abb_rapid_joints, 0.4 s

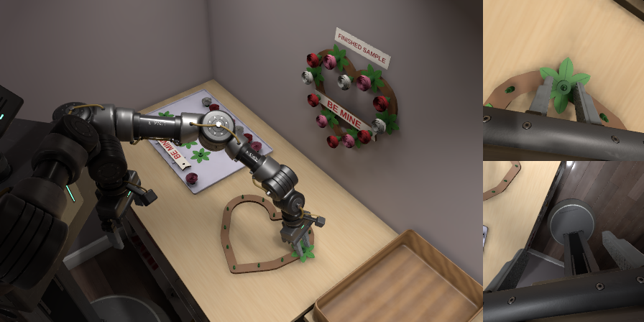R joints 135 0 -87 116 -69 41 -145, 317 21 418, 0 0 -100, 0 -100 0, 110. L joints 82 23 -117 51 -42 9 102, 718 282 26, 31 -14 -94, -42 -91 0, 32. Torso joints 775. Base. Camera 700 -455 1190, -16 67 -72, 98 22 -2
T_ROB_R: MoveAbsJ [134.9,0.1,-86.5,116.2,-69.0,40.8,-144.6], vmax, fine, tool0;
T_ROB_R: g_MoveTo 110.0;
T_ROB_L: MoveAbsJ [82.1,22.7,-117.0,51.3,-41.7,8.5,102.2], vmax, fine, tool0;
T_ROB_L: g_MoveTo 31.6;
Set_torso [774.6];
Set_base [0.0,0.0,0.0];

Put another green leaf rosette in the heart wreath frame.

T_ROB_R: MoveAbsJ [134.9,0.1,-86.4,116.3,-68.9,40.8,-144.4], vmax, fine, tool0;
T_ROB_L: MoveAbsJ [85.3,26.1,-115.6,57.7,-44.5,6.5,103.5], vmax, fine, tool0;
T_ROB_L: g_MoveTo 31.7;
